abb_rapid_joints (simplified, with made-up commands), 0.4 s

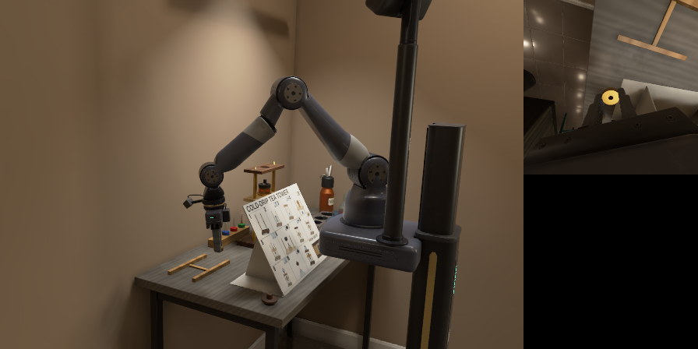R joints -40 54 78 2 54 10, 428 318 142, -9 -5 -99, 49 -87 0, 28. Torso joints 575. Base. Camera -305 1444 614, 46 -87 -18, -88 -47 3
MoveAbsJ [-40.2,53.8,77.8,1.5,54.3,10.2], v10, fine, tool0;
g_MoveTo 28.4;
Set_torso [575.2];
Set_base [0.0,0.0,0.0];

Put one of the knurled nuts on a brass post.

MoveAbsJ [-32.1,41.1,83.9,-0.1,61.3,-0.8], v300, fine, tool0;
g_MoveTo 18.0;
Set_base [0.0,0.1,0.0];
